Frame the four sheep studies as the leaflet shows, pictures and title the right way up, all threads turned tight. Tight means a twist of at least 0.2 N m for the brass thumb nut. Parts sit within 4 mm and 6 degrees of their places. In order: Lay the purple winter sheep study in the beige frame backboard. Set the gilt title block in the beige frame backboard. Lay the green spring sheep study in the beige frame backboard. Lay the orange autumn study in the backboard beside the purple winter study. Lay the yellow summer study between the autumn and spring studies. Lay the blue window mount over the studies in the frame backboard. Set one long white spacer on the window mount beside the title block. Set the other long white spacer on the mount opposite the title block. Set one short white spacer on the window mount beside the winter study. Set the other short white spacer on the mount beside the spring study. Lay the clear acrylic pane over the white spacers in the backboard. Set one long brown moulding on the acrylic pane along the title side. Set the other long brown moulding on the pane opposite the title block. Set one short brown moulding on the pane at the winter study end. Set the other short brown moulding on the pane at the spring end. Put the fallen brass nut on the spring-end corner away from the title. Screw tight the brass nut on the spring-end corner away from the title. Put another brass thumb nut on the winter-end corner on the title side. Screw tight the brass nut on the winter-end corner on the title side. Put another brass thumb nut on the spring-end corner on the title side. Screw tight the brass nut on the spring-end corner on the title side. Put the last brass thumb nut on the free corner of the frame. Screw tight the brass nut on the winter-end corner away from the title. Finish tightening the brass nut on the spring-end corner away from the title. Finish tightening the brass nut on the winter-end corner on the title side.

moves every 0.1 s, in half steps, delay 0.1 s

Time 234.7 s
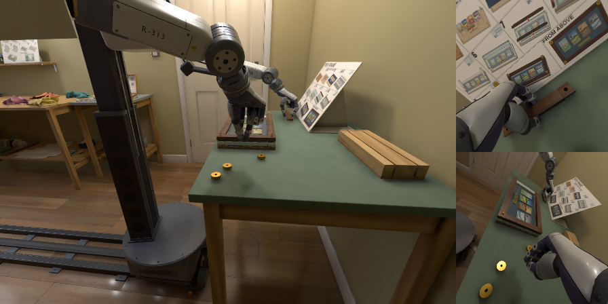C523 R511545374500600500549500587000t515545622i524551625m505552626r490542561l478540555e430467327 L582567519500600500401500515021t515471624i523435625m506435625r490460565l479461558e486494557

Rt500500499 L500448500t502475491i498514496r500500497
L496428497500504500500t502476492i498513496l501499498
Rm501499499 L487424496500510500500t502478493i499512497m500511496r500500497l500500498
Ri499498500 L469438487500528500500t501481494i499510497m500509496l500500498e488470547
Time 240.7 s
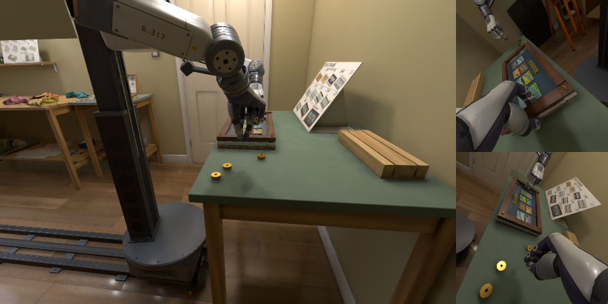C523 R511545374500600500549500587000t515544623i524551626m505551626r490542561l478540555e430467327 L530558500498600500516501599030t515475624i524431625m506431625r490460561l478459555e477489573

L500500496r500500502l500500501
Li500499500m500499500l500501502
Ll501501503
Li500499500r500500502
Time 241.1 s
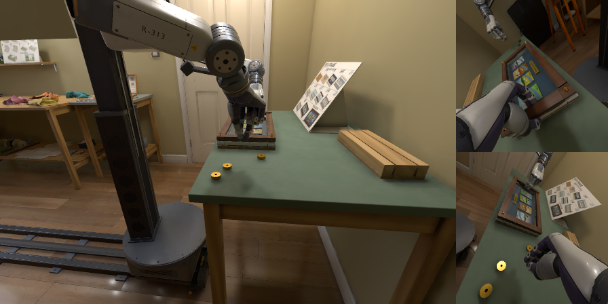C523 R511545374500600500549500587000t515544623i524551626m505551626r490542561l478540555e430467327 L530558499498600500516501599029t515475624i524432625m506431625r490459563l478461557e478489572

hold
Lr500500502l500500501
Lt500496500i500505500m500505500
L500498500
L500496500t500496500i500505500m500505500
Lt501495499m500502499
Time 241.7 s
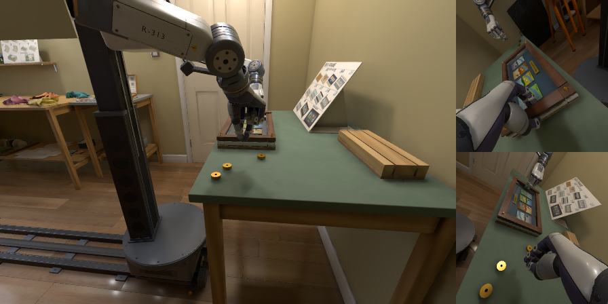C523 R511545374500600500549500587000t515544623i524551626m505551626r490542561l478540555e430467327 L530558499498600499516501599024t515473624i524434626m506434625r490459566l479461559e478489572

Lt502481494i499508497m500508496r500500498l500500498
Lt503470489i498514495m499513494r500500497
Lt503472489l501500497
Lt503473490i498514495r500500497
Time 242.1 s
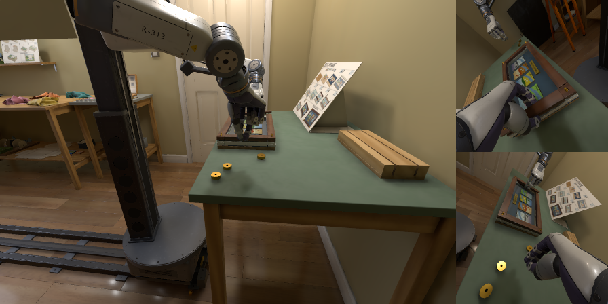C523 R511545374500600500549500587000t515544623i524551626m505551626r490542561l478540555e430467327 L530558499499600500516501599021t515471624i524435625m506435625r490459564l479461558e478489573

Lt503474491r500500497l501499497
Lt503476492i498513496
Lt503478493i498512497m500511496r499500497l500500498
Lt502480493i498511497m500510496l500500498
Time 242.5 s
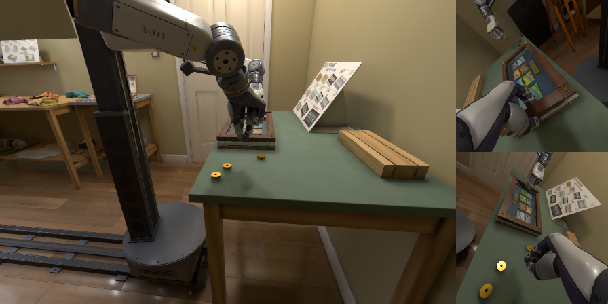C523 R511545374500600500549500587000t515544623i524551626m505551626r490542561l478540555e430467327 L530558499499600500516501599020t515471624i524436625m506436625r491459560l479460555e478489573

Lt502481494i498510497m500509497r500499497l500500498
Lt502483495i499509497m500508497l500499498
Lt501485496m500507498r500499498
Lt501486497i499508498r499499499l500499499
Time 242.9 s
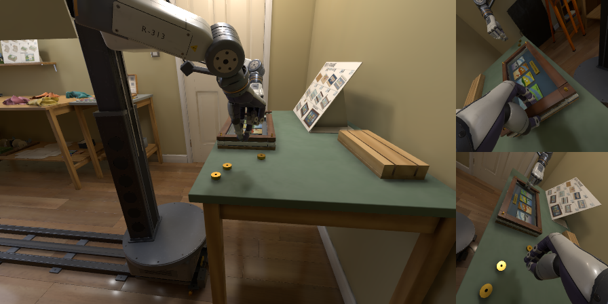C523 R511545374500600500549500587000t515544623i524551626m505551626r490542561l478540555e430467327 L530558499498600500516501599021t515471624i524436625m506435625r490459557l479460552e478489573

L500494500t501486496i499507498l500499499
L500492500m500506498r500499499
L504496503t501486496r500499499
L505502504t501487496r500499499
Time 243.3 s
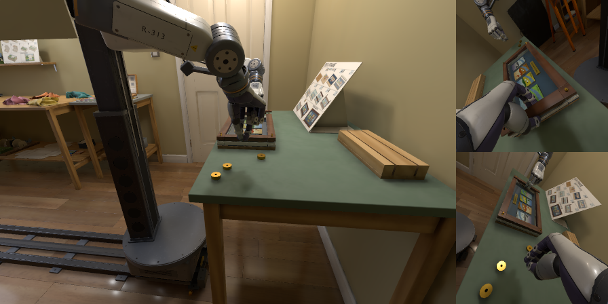C523 R511545374500600500549500587000t515544623i524551626m505551626r490542561l478540555e430467327 L530557499499600500516501599021t515472624i524435625m507435625r490458556l478459551e478489573

hold
L501502502t501486496
L499502498t501485496i498509498m499508497
L496502497t501484495i498509497
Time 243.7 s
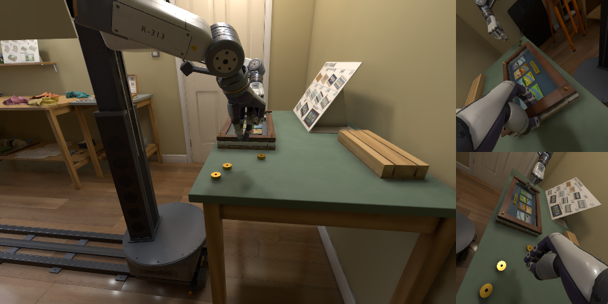C523 R511545374500600500549500587000t515544623i524551626m505551626r490542561l478540555e430467327 L530557500499600499516501599021t515471624i524435625m507435625r490457556l478459551e478489573

L494500497
L494500497
L495500496t501483495
Lt502482494i499510497m500509496
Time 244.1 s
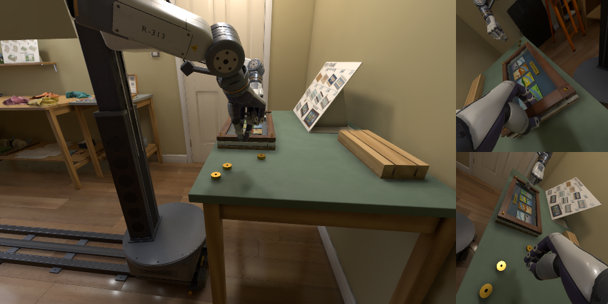C523 R511545374500600500549500587000t515544623i524551626m505551626r490542561l478540555e430467327 L530557499499600500516501599021t515472624i523436625m506436625r490457556l478459551e477489573

L503500496t502480494
L505500497
L504500500
L500500504
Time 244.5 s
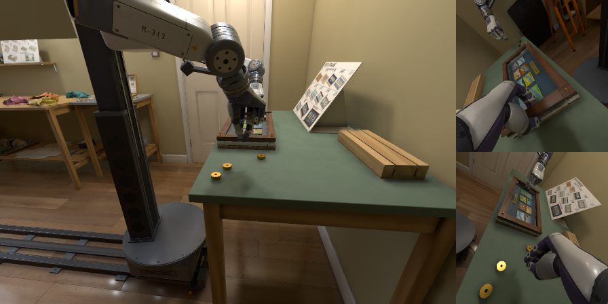C523 R511545374500600500549500587000t515544623i524551626m505551626r490542561l478540555e430467327 L530558499498600499516501599021t515472624i524436625m506436625r490457556l478459551e478489572

Rt500501499 L497500506
L495500507
hold
Rt500501500 L499502503
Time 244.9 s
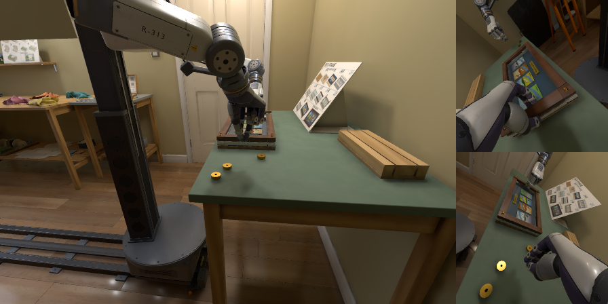C523 R511545374500600500549500587000t515544622i524551626m505551626r490542561l478540555e430467327 L530557500499600499516501599021t515471624i524435625m506436625r490457556l478459551e477489573

L501502502t502482494
L503502501
L503506501
L502508499
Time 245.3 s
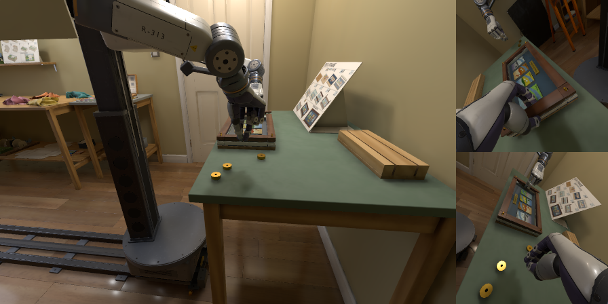C523 R511545374500600500549500587000t515544622i524551626m505551626r490542561l478540555e430467327 L530558500498600499516501599021t515471624i524435625m506436625r490457556l478459551e477489573

L500508500
hold
Lt501480494
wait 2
Rt500502500 L500502500t501490498i499505499m500505499
L499500498t501500500i500501500m500501500
L499500498t500502500i500498500m500498500
Lt500503500i500497500m500497500
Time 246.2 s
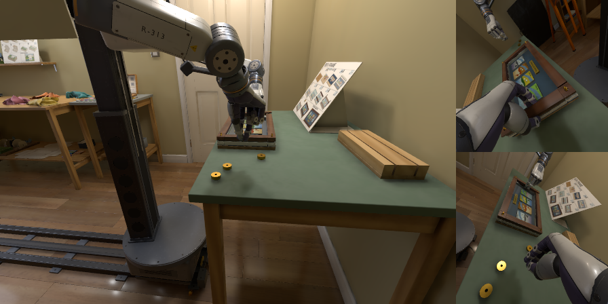C523 R511545374500600500549500587000t515544623i524551626m505551626r490542561l478540555e430467327 L530558499499600499516501599022t515473624i524435625m507435625r490457556l478459551e477490572

L501500502i500497500
L500500504m500498500
L501500506r500501502l500501502
Rt500501499 L501500506i500499500m500499500r500503503l501503503
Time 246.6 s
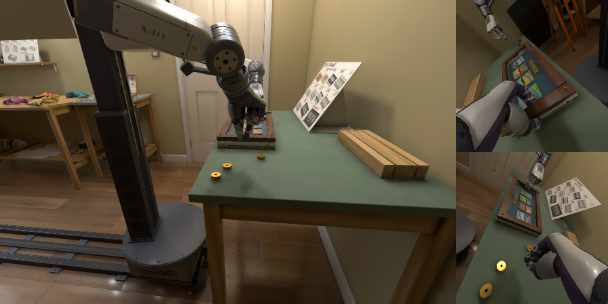C523 R511545374500600500549500587000t515544623i524551626m505551626r490542561l478540555e430467327 L530558500499600500516501599028t515475624i524432625m507432625r490457556l478459551e477490573

L501500506m500499500r500503503l501502503
L501500506r500501502
Lr500500502l500500501
Ll500500501
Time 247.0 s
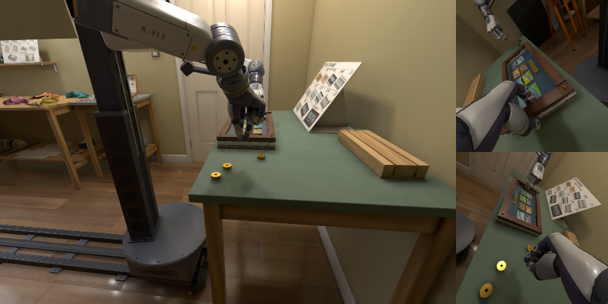C523 R511545374500600500549500587000t515544622i524551626m505551626r490542561l478540555e430467327 L530558501499600499516501599031t515475624i524430626m507430625r490460559l479461554e477490573

L499500498m499502499
L499500494i500503499r500499501l500499501
L498500492m500503499
L498500492m500501500e506494499
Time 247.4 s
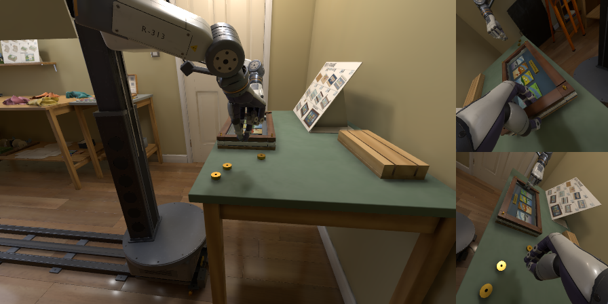C523 R511545374500600500549500587000t515544622i524551626m505551626r490542561l478540555e430467327 L530558500498600500516501599030t515475624i524431625m506431625r490460561l478461555e477490573

Li500500501r500500501
Rt500502500 Li500499501m500499501r500500502l500500502
Lr500501503
Lr500501503
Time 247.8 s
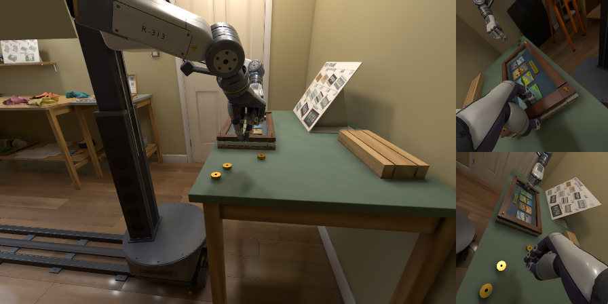C523 R511545374500600500549500587000t515544623i524551626m505551626r490542561l478540555e430467327 L530558499498600500516501599029t515476624i524431626m506431625r490459562l478460557e478489573

Lr500500502l501500502
Lr500500502
Lt500495500i500505500m500505500l501501502
L502498499
L502496499m500505500
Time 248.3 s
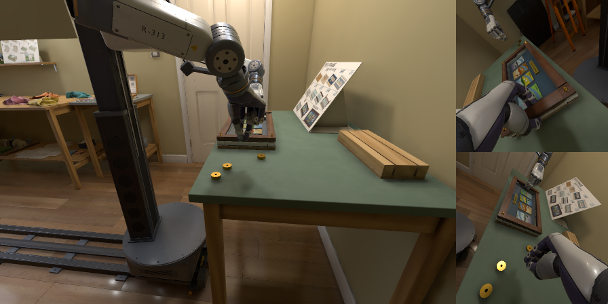C523 R511545374500600500549500587000t515544623i524551626m505551626r490542561l478540555e430467327 L530558499498600500516501599025t515474624i524433626m506433626r490460566l479461559e478489573

L500496500t501495499i499503499m500502499
Lt501484496i499508498m500506497r500500498l500500498
Lt502476492i498512496m500510495r500500497
Lt502479493i499511497m500509496l501500497
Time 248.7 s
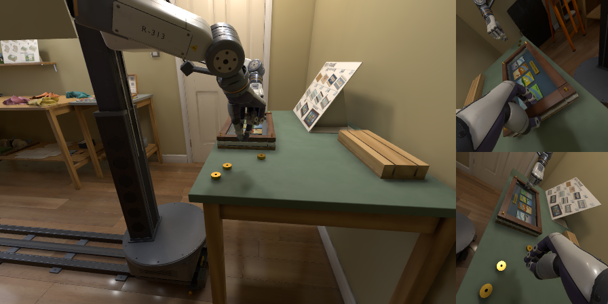C523 R511545374500600500549500587000t515544623i524551626m505551626r490542561l478540555e430467327 L530558499499600500516501599022t515472624i524435626m506435625r490460565l479461559e478489573

Lt502479493i498512496m499510496r500500497l501499497
Lt502481494m499510497r500500497
Lt502482495i498511497m499509497r500500497l500500498
Lt502483495i499510497r500500497l500500498
Lt501484495i499509497m500508497l500500498
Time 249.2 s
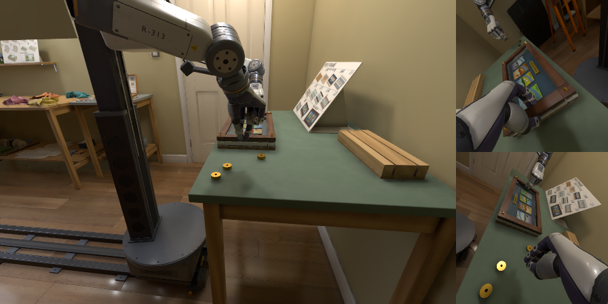C523 R511545374500600500549500587000t515544623i524551626m505551626r490542561l478540555e430467327 L530558499498600500516501599021t515471624i523436625m506436625r490460561l479460555e478489573

Lt501485496i499508498m500507498r500499497l500499498
Lt501487496m500506498l500499498
Li499507498
L500498500t501488497r499499499l500499499
L500494500t501489497m500506498l500499499
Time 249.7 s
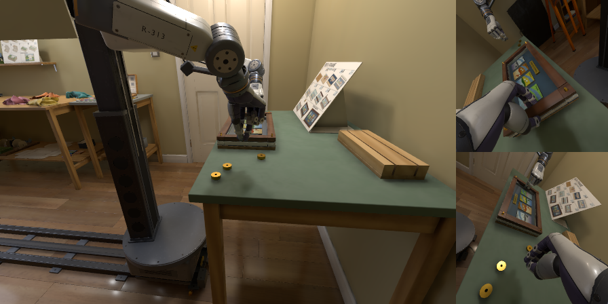C523 R511545374500600500549500587000t515544623i524551626m505551626r490542561l478540555e430467327 L530558499498600499516501599021t515472624i524435626m506435625r491459557l479459552e478489573

Rt500501499 L500490500t501487497
L504496503r500499499
L506502503t501486496
Lr500498499
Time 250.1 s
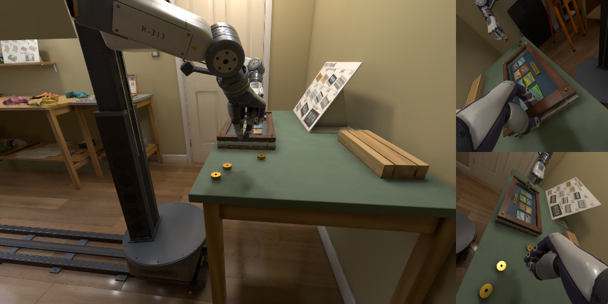C523 R511545374500600500549500587000t515544623i524551626m505551626r490542561l478540555e430467327 L530557500499600500516501599022t515472624i524436626m507436625r490459557l478458551e478488573

hold
L500502500
L496502497
L493502495
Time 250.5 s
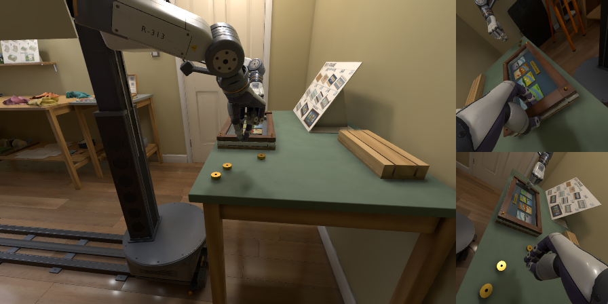C523 R511545374500600500549500587000t515544622i524551626m505551626r490542561l478540555e430467327 L530557500499600499516501599021t515472624i524435626m507435626r490457556l478458551e478488573

Rt500502500 L493502495
hold
hold
L503500496t501485496i499508498m499507497
L505500497
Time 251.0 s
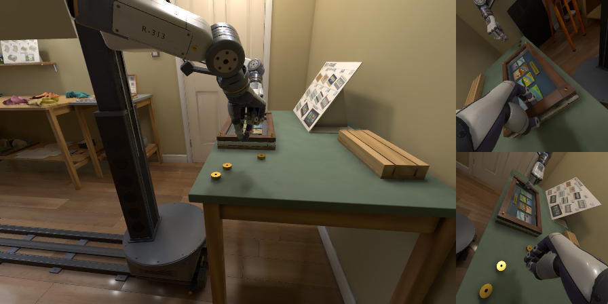C523 R511545374500600500549500587000t515544623i524551626m505551626r490542561l478540555e430467327 L530557499499600500516501599021t515472624i524435625m507435625r490457556l478458551e478489573

L504500500
L502500504
L497500506
L495500507
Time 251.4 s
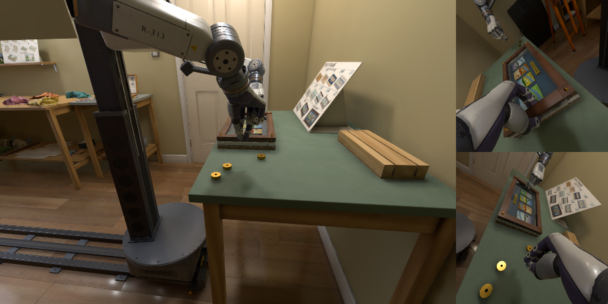C523 R511545374500600500549500587000t515544623i524551626m505551626r490542561l478540555e430467327 L530557499498600499516501599021t515472624i524436625m506436625r490457556l478458551e478489573

L497500506
hold
L501500502
L504502503
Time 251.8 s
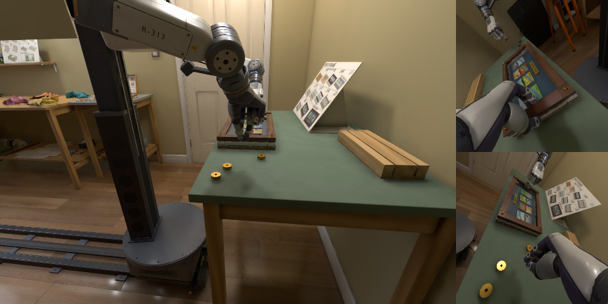C523 R511545374500600500549500587000t515544623i524551626m505551626r490542561l478540555e430467327 L530558500499600499516501599021t515471624i524435626m506435625r490457556l478458551e477489573

L503504501
L503508501
hold
L500504500t501487497m500507498
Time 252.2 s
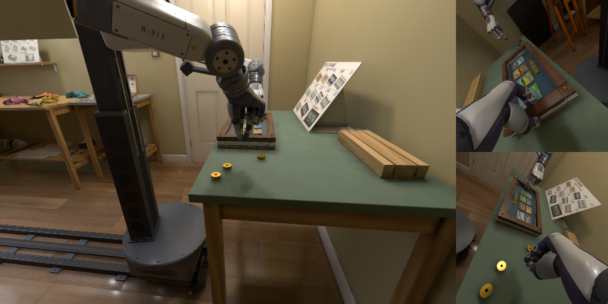C523 R511545374500600500549500587000t515544623i524551626m505551626r490542561l478540555e430467327 L530558500498600499516501599021t515471624i524435626m506435625r490457556l478458551e478489573

hold
hold
Rt500499499i500500499m500500499l500500501 Lt500493498i500504499m500503499
Rt500490501i502511502m500509500r500500502l500500502 Lt500499500i500499500m499500500
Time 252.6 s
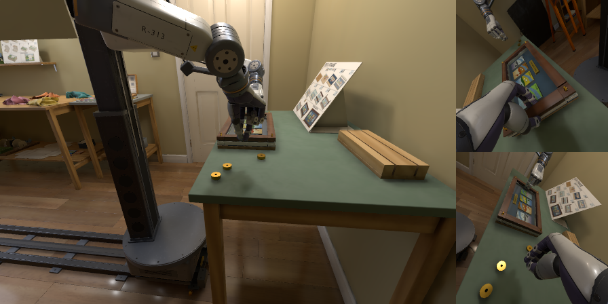C523 R511545374500600500549500587000t515544623i524551626m505551626r490542561l478540555e430467327 L530559500499600499516501599021t515472624i524435626m506436625r490457556l478458551e478489573

Rt500480501i501516501m501519501r500500503l500500503 Lt500502500i500498500m500498500
Rt500478501i500518500m501519500l500500502 Lt500504500i500496500m500496500
Ri499513499m501513499r500500502l500500502 Lt500505500i500494500m500494500r500501502l500501501
Rt500493500i499507499m500506499r500500502 Lr500500504l500501503
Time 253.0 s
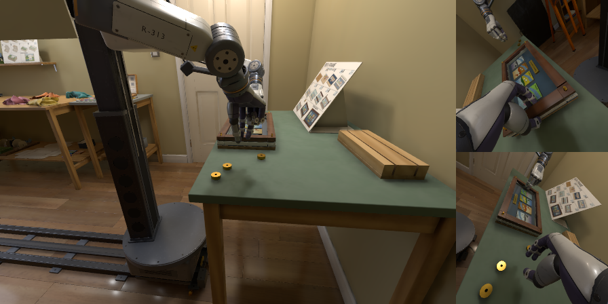C523 R511545374500600500549500587028t515525624i525568626m506569626r490542563l478540557e430467327 L530559500498600500516501599028t515475624i524432626m506433625r490457556l478458551e478489573

Lt500502500i500498500m500496500r500501505l500501503
Rt500500501m500501500r500499501 Lr500503505l501502506
Rr500499501l501499501 Lr500503504l500500503
Lm500501500r500502503l500499503
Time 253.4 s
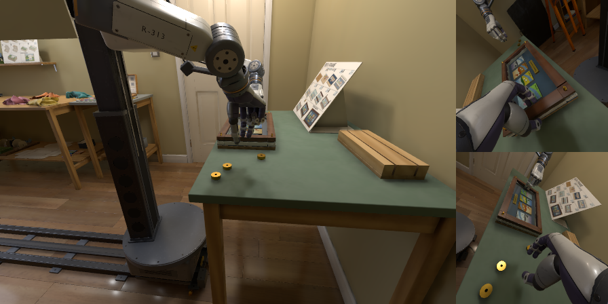C523 R511545374500600500549500587037t515521624i524572626m506573625r490541565l478540558e430467327 L530559500498600500516501599034t515478624i524429626m506428625r490459562l478461556e477489573

L500484500r500500502l500500502
L500458500r500500502l501501503
L504436503500496500500
L504424507500488500500r500499502
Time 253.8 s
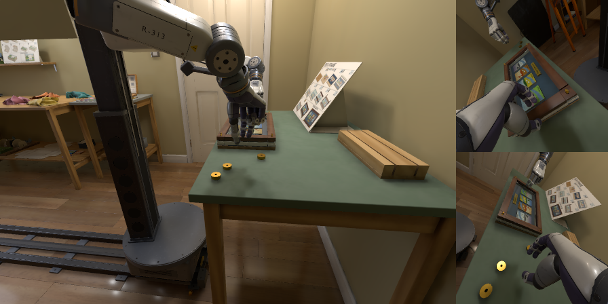C523 R511545374500600500549500587036t515521625i524572626m506573625r490540566l479539559e430467327 L530553500499600499516501599034t515478624i524429626m506429625r490460565l478461559e478488574

L506434517500468500500
L515456528500442500500
L517480536500426500500e459476546
L518492540500420500500
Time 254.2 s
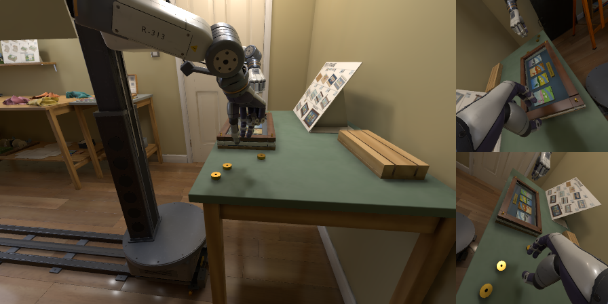C523 R511545374500600500549500587036t515521625i524572626m506573625r490540566l479539559e430467327 L532541504499600500485500599034t515478624i524429626m506429625r490460566l479461560e474482581

L519498537500420500500
L519502537500420500500
L519502537500420500500
L519500537499418498500
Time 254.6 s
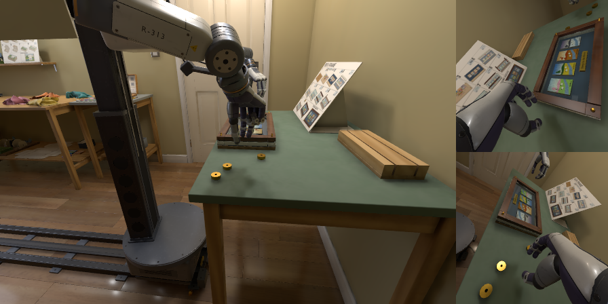C523 R511545374500600500549500587036t515521625i524572626m506573625r490540566l479539559e430467327 L537541512499600499433500574034t515478624i524429626m506429625r490459566l479461560e465479588

L518500538500418500500
L520502539500420500500
L520502539502418499500
L520502539502418499500
